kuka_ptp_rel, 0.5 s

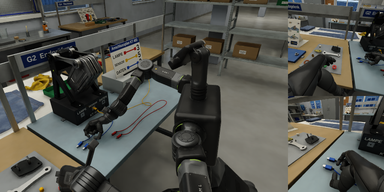R joints 105 19 -115 102 -141 42 -47, 532 80 34, 5 60 -80, 100 -9 0, 13, tips 17 27 106, 17 66 108, 7 44 74, -10 40 66, -22 39 59. L joints 90 107 -75 121 -66 48 -147, 380 371 171, 11 -63 -76, -98 -17 0, 96, tips 15 12 123, 21 -106 124, 4 -106 125, -13 -107 122, -28 -104 102. Torso joints 239. Base. Camera 20 753 757, 27 -82 -50, -95 -31 0

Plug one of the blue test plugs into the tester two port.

R: PTP_REL {A1 0.81, A2 -3.89, A3 -1.64, A4 -3.29, A5 3.71, A6 1.23, A7 -2.93}
R: GRIP(12.6)
L: PTP_REL {A1 0.00, A2 0.00, A3 -0.04, A4 -0.06, A5 0.06, A6 0.00, A7 -0.09}
